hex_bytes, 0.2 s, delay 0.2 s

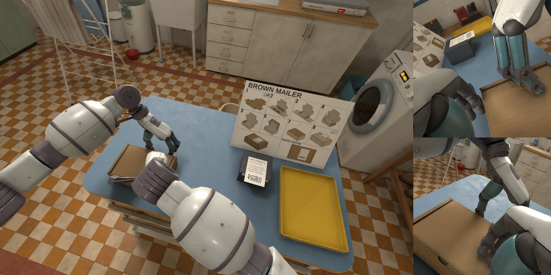R -168 637 306, -24 97 -3, 5 4 100, 37, tips 21 28 153, 30 89 155, 6 82 152. L -160 670 448, -4 99 -13, -99 -2 17, 60, tips 22 -18 153, 30 -98 155, 6 -98 154. Base. Camera 730, 4 79 61, 100 -5 0

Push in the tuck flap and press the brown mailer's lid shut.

7FA80780A7DC80C7F7A2F8008008008008008007F682D8058008008008008008007F9800800800800800800800800800800800800
